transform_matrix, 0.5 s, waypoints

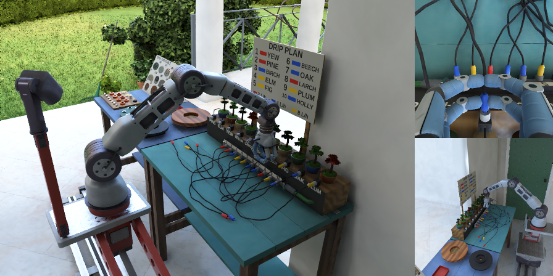R 124 -663 120, 0 -1 -100, 100 -3 0, 0, tips 18 -6 130, 18 7 130, -18 12 130, -18 -11 129. Base. Camera -830 299 915, 73 -50 -46, -56 -83 0
matrix: 0.028 1.000 -0.004 0.124 1.000 -0.028 -0.007 -0.663 -0.007 -0.004 -1.000 0.120; gripper: 0.000; thumb: 0.018 -0.006 0.130; index: 0.018 0.007 0.130; middle: -0.018 0.012 0.130; ring: -0.018 -0.011 0.129
base: 0.000 0.000 0.000

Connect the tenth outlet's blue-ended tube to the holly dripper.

matrix: 0.027 1.000 -0.005 0.124 1.000 -0.027 -0.009 -0.671 -0.009 -0.005 -1.000 0.121; thumb: 0.018 0.009 0.119; index: 0.018 -0.016 0.113; middle: -0.018 -0.010 0.114; ring: -0.018 0.011 0.114
